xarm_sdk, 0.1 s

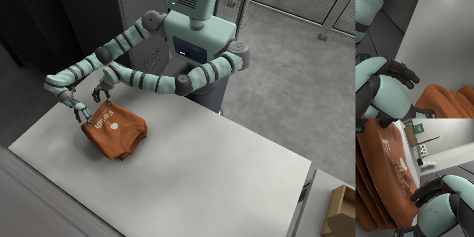R 677 -230 95, 38 38 -84, -16 92 35, 46, tips 13 10 104, 18 69 105, 3 69 105. L 549 -231 95, 36 17 -92, -6 98 16, 46, tips 13 -10 104, 18 -69 106, 4 -68 105. Base. Camera 948 412 1028, -46 -27 -85, -52 85 2
right.set_servo_cartesian([677.3, -229.8, 95.0, 157.5, 24.1, -179.9])
right.set_gripper_position(490)
right.move_thumb(12.7, 9.7, 104.1)
right.move_index(17.7, 68.9, 105.0)
right.move_middle(3.4, 68.6, 105.4)
left.set_servo_cartesian([548.5, -230.6, 95.1, 170.0, 21.7, 179.9])
left.set_gripper_position(486)
left.move_thumb(12.8, -9.9, 104.4)
left.move_index(17.7, -68.8, 105.6)
left.move_middle(3.5, -68.3, 105.2)
base.move(0.0, 0.0, 0.0)

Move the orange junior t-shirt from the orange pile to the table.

right.set_servo_cartesian([676.4, -234.2, 103.9, 158.2, 24.1, -180.1])
right.set_gripper_position(486)
right.move_thumb(12.6, 9.2, 104.3)
right.move_index(17.4, 69.1, 105.1)
right.move_middle(3.4, 68.4, 105.4)
left.set_servo_cartesian([548.9, -233.6, 103.3, 170.3, 22.0, 180.0])
left.set_gripper_position(485)
left.move_thumb(12.9, -9.7, 104.6)
left.move_index(17.8, -69.6, 105.1)
left.move_middle(3.6, -69.3, 105.2)
base.move(0.0, -0.2, 0.0)
